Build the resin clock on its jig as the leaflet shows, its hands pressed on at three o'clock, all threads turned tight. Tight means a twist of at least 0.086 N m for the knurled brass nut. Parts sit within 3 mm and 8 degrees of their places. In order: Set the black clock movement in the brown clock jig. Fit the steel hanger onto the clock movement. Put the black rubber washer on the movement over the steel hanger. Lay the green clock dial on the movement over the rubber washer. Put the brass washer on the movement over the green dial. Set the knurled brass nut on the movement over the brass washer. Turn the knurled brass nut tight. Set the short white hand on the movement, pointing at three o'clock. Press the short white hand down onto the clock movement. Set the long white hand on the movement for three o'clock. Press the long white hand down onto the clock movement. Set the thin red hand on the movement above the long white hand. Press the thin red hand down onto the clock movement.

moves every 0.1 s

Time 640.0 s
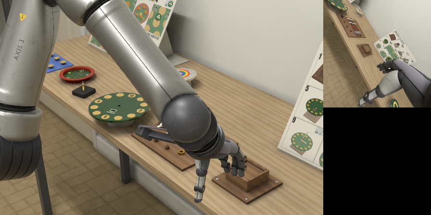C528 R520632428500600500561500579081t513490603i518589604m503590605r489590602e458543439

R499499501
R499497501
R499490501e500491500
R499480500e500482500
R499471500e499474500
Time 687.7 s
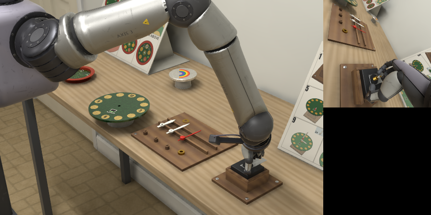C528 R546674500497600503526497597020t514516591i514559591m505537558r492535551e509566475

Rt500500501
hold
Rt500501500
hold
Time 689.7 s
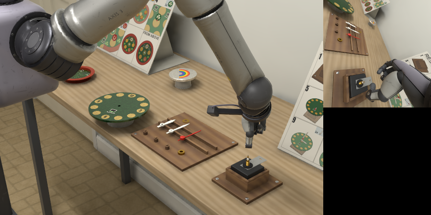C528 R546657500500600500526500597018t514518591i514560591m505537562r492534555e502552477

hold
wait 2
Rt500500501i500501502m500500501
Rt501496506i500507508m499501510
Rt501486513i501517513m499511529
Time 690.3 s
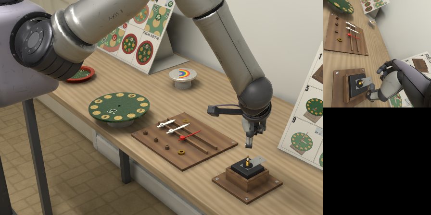C528 R546657500500600500526500597023t514516595i514566598m505537569r492534555e502552477

Rt501476512i504521511m499537540
Rt499478506i505519504m501548531
Rt498485500i504508500m501539513
Ri503504499m501522501
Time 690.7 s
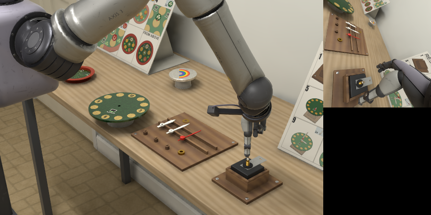C528 R546657500500600500526500597081t513491604i519587605m505584606r492534555e502552477

hold
hold
R497493503500505505500t500509501i500491501m500491500
R494487507501511510500t500516501i500488501m500488500
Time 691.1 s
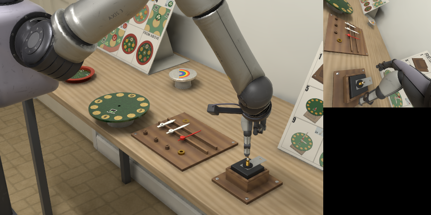C528 R546656501497600500528500596076t513495604i520582606m505584606r492534555e502552478

R485482515502520520500t500515501i500488500m500489500e494487530
R474482524503528529500t500512500i500490500m500489500e493486538
R461486533504537537500t500513500i500490500m500488500e492487543
R451492539505542543500t500513500i500489500m500488500e491490540
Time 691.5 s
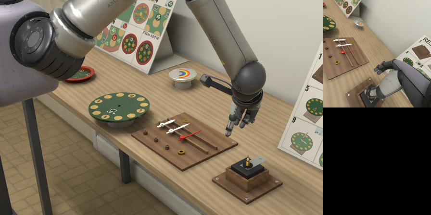C528 R536651509466594509556513582044t513512605i520568606m505569606r492534555e499547489

R444498542505545546500t500511500i500489500m500488500e492494534
R440503544505546547500t500502499i500498499m500498499e494498527
R436508544505546547500t501511497i500494498m500494498r500500499e498501520
R433512544505547547500t500500499i500498500m500499500r499500500e502505512
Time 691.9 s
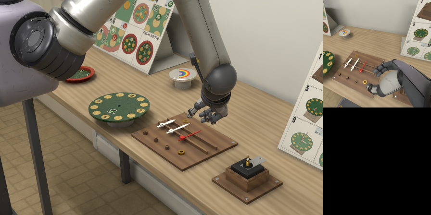C528 R514651523434564540575548546026t513523603i520560604m505561604r492534555e496546499

R430516544505547547500t500509498i500493499m500494499r500500499e508510504
R429519544505546547500t501516495i499490498m500490497r500500497e516520497
R428523543506545546500t500498501i500500501m500499500r500500501e525533493
R429526542505545545500t500504500i500497500m500497500r500501500e531548495
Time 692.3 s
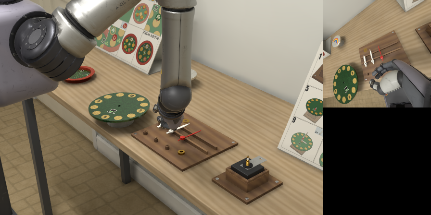C528 R490657538441526577554583513014t513529602i519555605m505555604r492534554e501551499

R432530540505543543500t499489503i501505501m500504502r500500502e533565502
R438533538504539540500e530577510
R450535532503533534500
R463534526502527527500t500497501
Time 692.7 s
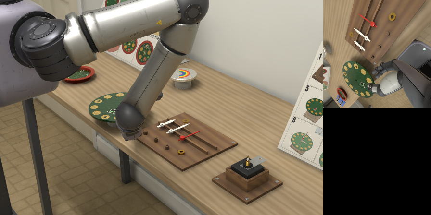C528 R471667550473504596514599500024t512521604i520558605m505558605r492534555e511575502

R477530518501519518500
R487523512501512511500
R494513506
R497506503
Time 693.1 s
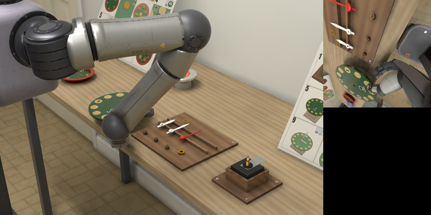C528 R467674554487500599500600500025t513521605i520558605m505558605r492534555e512590504

hold
R499500501500500500500
hold
hold
R500500500
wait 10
R499499505
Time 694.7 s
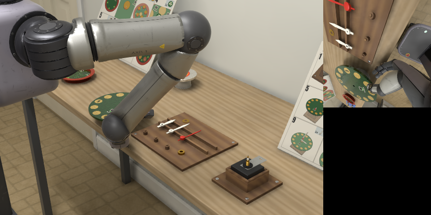C528 R467675554487500599500600500025t513521605i520558605m505558605r492534555e512591504

R499499510
R498499516
R498499521
R498499522
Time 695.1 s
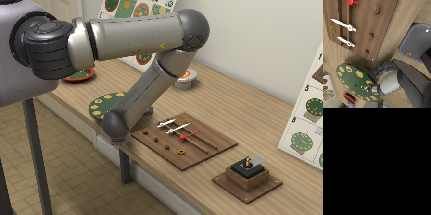C528 R466674558487500599500600500025t513521605i520558605m505558605r492534555e511591507

R497499522
R498500518
R498500513
R499500507
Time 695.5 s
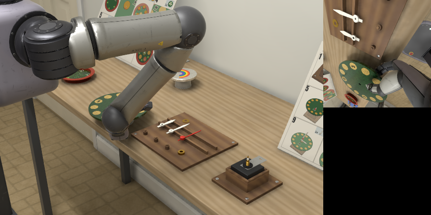C528 R466674564487500599500600500025t513521605i520558605m505558605r492534555e510591511

hold
hold
Rt500505500i500497500m500497500
Rt500506500i500496500m500496500
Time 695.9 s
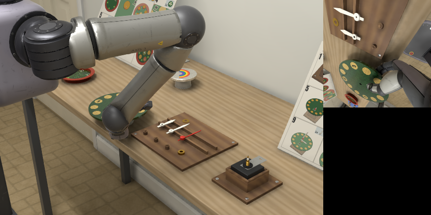C528 R465674565487500599500600500021t513523605i520557605m505557605r492534555e510590512

Ri500496500m500496500
Rt500505500i500496500m500496500
Rt500505500i500496500m500496500
Rt500505500i500496500m500496500
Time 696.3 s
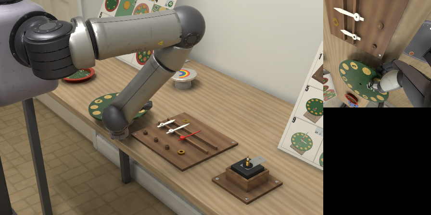C528 R465674565487500599500600500010t513529605i520552605m505551605r492534555e510590512

Rt500505500i500496500m500496500
Rt500505500i500496500m500496500
Rt500500499i500495500m500495500
Rt500500499i500495500m500495500
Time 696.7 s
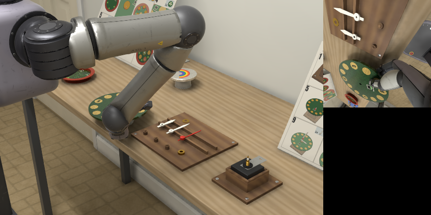C528 R465674565487500599500600500004t513531605i521547606m505547606r492534555e510590512

Rt501510497i499497499m500497498
Rt503528488i497491495m499491494r500500498
Rt506540476i496484491m499484489
Rt507541471i495480489m499481487r500500497
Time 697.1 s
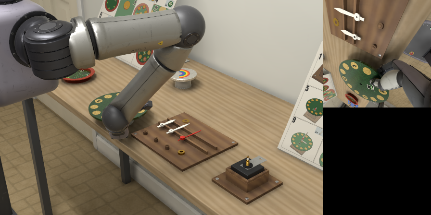C528 R466674565487500599500600500000t512534604i518547605m504547605r492534554e510590512

Rt507540472
Rr500500498
Rr500500498
Rr500500498
hold
Rr500500498
hold
R499499501
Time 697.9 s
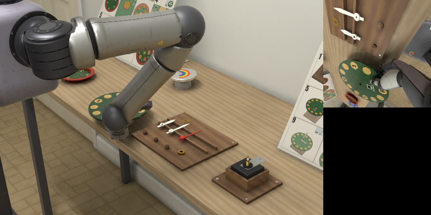C528 R465674565487500599500600500000t513534604i521546605m505547604r492534549e510590512

R499497501r500501499
R499492501501500500500
R499485500502500500500
R499476500505500500500r500501499
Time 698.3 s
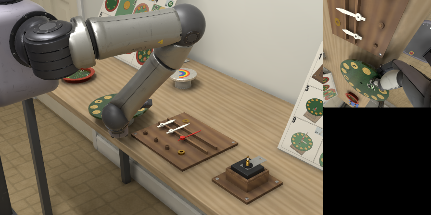C528 R465672565487500599500600500000t513534604i521546605m505547604r492535548e510589511

R499470500507500500500
R499468501508500501500
R499473501507500501500
R499481501
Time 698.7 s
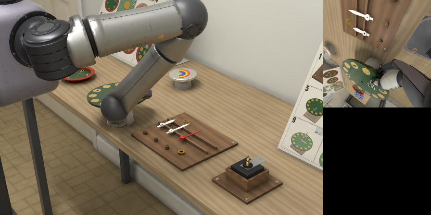C528 R465663565487492599499600508000t513534604i521546605m505547604r492536547e511583507

R499489501503500500500
hold
hold
R499499500
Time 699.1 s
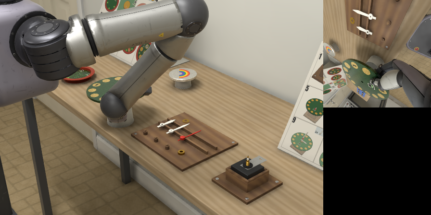C528 R465660565488490599499599510000t513534604i521546605m505547604r492536547e511582506

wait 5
R499500500
hold
hold
R505498495501501500500
R511496488501502500500
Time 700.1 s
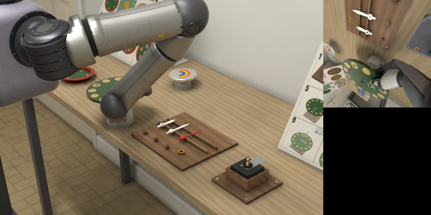C528 R466660565488490599499599510000t513534604i521546605m505547604r492536547e511582506

R522496476501504500500
R531496465501505500500
R537497458501505500500
R540498455500505500500
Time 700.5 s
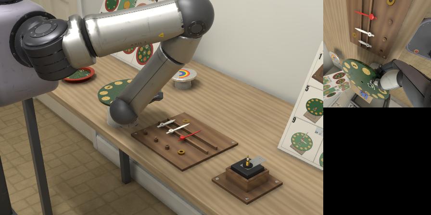C528 R476659555493489599499599511000t513534604i521546605m505547604r492536547e513578493

R540499454500505500500
R541499453500505500500
R540500453501505500500
R540500453501505500500
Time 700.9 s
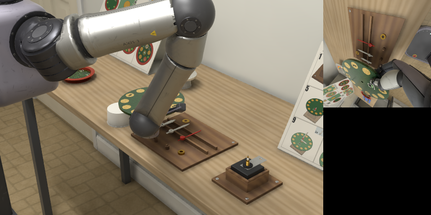C528 R491659540498489599500599511000t513534604i521546605m505547604r492536547e511572476

R540501453501505500500
R541500453501505500500e492487486
R540500453501505500500
R540501453501505501500
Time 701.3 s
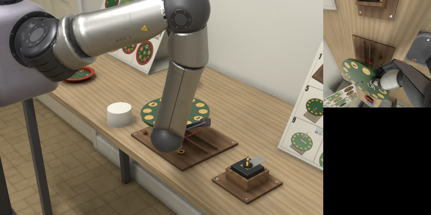C528 R505659525504488599500599512000t513534604i521546605m505547604r492536547e509568470

R540501453500505500500
R540501452500505500500i495480489m499481489r500501499
R540501452501505500500e500505493
R539502452501505500500
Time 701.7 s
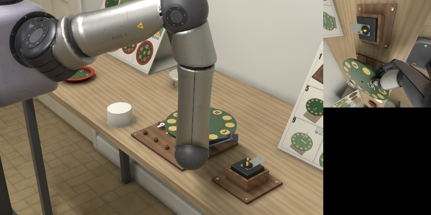C528 R520660509509488599500599512000t513534604i519547605m505547604r492536547e508567467

R539502452501505500500
R539503453500505500500
R536503455500505500500
R532503460501505500500
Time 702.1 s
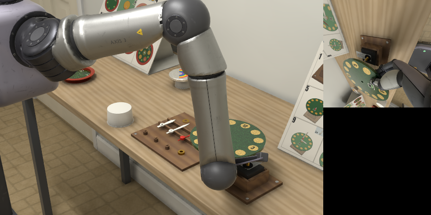C528 R534661493515488598500599512000t513534604i519547605m505547605r492537546e508572463

R525504468501505500500
R518505477501504500500
R510507487e500512495
R504510495500502500500
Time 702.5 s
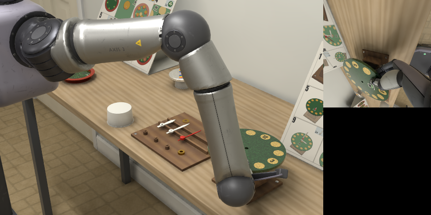C528 R542663484519487597500599513000t513534604i519547605m505547605r492537546e508577460

R500511499
R499511500
R499507500
hold
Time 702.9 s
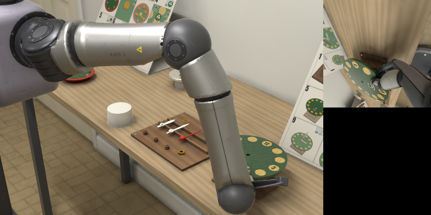C528 R542667484520488597501599512000t513534604i519547605m505547605r492537546e508581459

hold
hold
R499499501
Rt506539473m499481488
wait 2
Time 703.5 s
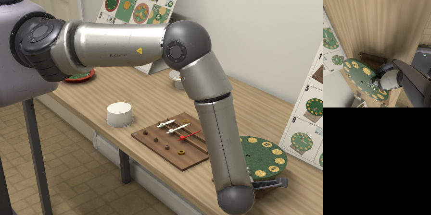C528 R542667484520488597501599512000t512534604i519547605m505547604r492537546e508581459

hold
hold
hold
R499498501
R499498502
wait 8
R499500500500500498500
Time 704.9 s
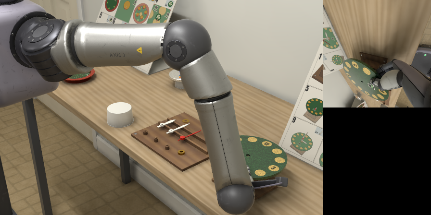C528 R542667484520488597501599512000t512534604i519547605m505547604r492537546e508581459

R500501500500499497500
R500503500
R500504500500500498500
R499505500500500498500
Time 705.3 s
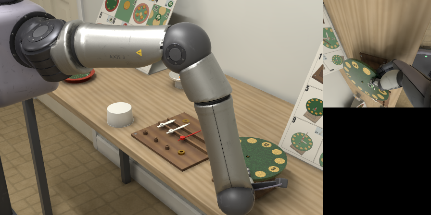C528 R543668484519487597503599512000t512534604i519547605m505547604r492537546e508582458

R499506500
R499507500
R499507501
R499506501
